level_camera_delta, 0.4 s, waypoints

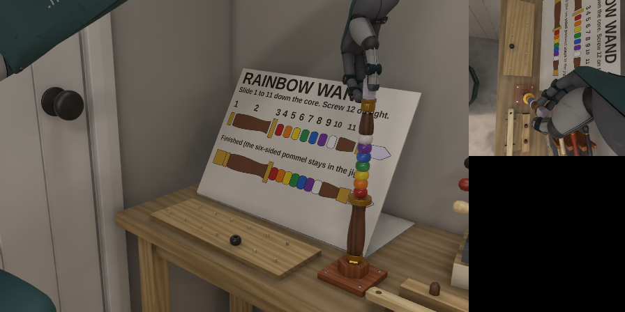R 189 131 718, 7 80 -60, -10 60 79, 21, tips 15 29 124, 24 63 125, 6 67 125. Camera 434, 0 31 95, 100 0 0

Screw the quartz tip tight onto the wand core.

R503501498500608500485t501512497i499495499m500491497
